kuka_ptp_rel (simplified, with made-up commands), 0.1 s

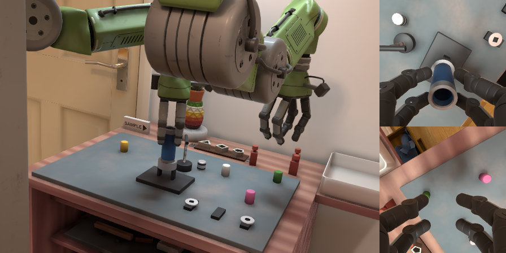R joints 3 10 51 49 55 -141 -102, 575 -222 149, 0 0 -100, -89 45 0, 33, tips 18 -25 147, 18 25 147, -18 25 147, -18 -25 147. L joints -28 -19 88 29 42 -122 97, 458 0 124, 0 0 -100, -89 -46 0, 26, tips 18 21 147, 18 -21 147, -18 -21 147, -18 20 147. Torso joints 814. Base. Camera -316 -377 429, 87 37 -31, 42 -90 10

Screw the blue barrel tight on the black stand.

R: GRIP(33.2)
L: PTP_REL {A1 -0.02, A2 0.12, A3 -0.13, A4 0.06, A5 0.09, A6 -0.14, A7 -0.83}
L: GRIP(18.9)
L: SET_thumb({thumb_x 0.0, thumb_y -2.5, thumb_z 0.0})
L: SET_index({index_x 0.0, index_y 2.9, index_z 0.0})
L: SET_middle({middle_x 0.0, middle_y 2.9, middle_z 0.0})
L: SET_ring({ring_x 0.0, ring_y -2.8, ring_z 0.0})
